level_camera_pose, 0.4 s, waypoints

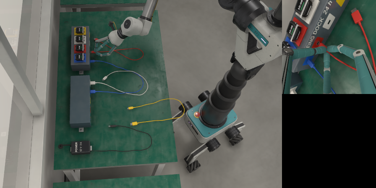R -155 1511 1014, -64 76 -5, 76 65 5, 5, tips 0 -13 197, 6 -3 200, -7 -2 200. Base. Camera 1544, 5 89 45, 100 -6 0
R461878504436576495576565505005t500500500i500500500m500500500 B500500500

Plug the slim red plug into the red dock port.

R460878503435576495576565505015t500503499i480495492m520495492
